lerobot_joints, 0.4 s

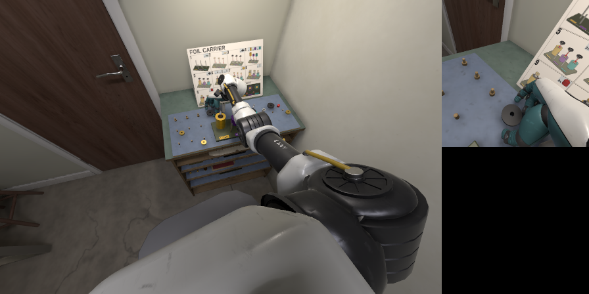R joints 50 12 37 44 -63 -27, 646 -245 36, -10 37 -93, 97 26 0, 36, tips 15 11 124, 15 82 125, 7 43 74, -10 40 66, -21 39 60. Torso joints 404. Base. Camera 60 -33 672, 47 -22 -86, -42 -91 0
{"j1.pos": 50.3, "j2.pos": 12.1, "j3.pos": 37.3, "j4.pos": 43.7, "j5.pos": -63.2, "j6.pos": -26.6, "grip.pos": 38, "thumb_x.pos": 14.6, "thumb_y.pos": 11.4, "thumb_z.pos": 124.1, "index_x.pos": 15.0, "index_y.pos": 82.3, "index_z.pos": 125.3, "middle_x.pos": 6.6, "middle_y.pos": 43.3, "middle_z.pos": 74.4, "ring_x.pos": -9.8, "ring_y.pos": 40.5, "ring_z.pos": 66.3, "little_x.pos": -21.4, "little_y.pos": 38.8, "little_z.pos": 59.5, "t1.pos": 404.4, "forward.pos": 0.0, "left.pos": 0.0, "turn_left.pos": 0.0}

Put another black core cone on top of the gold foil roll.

{"j1.pos": 50.8, "j2.pos": 12.0, "j3.pos": 35.8, "j4.pos": 43.9, "j5.pos": -62.3, "j6.pos": -27.5, "grip.pos": 38, "thumb_x.pos": 14.6, "thumb_y.pos": 10.7, "thumb_z.pos": 124.1, "index_x.pos": 15.0, "index_y.pos": 82.5, "index_z.pos": 125.3, "middle_x.pos": 6.6, "middle_y.pos": 43.4, "middle_z.pos": 73.7, "ring_x.pos": -9.8, "ring_y.pos": 40.4, "ring_z.pos": 65.5, "little_x.pos": -21.2, "little_y.pos": 38.8, "little_z.pos": 59.5, "t1.pos": 404.5, "forward.pos": 0.0, "left.pos": 0.0, "turn_left.pos": 0.0}
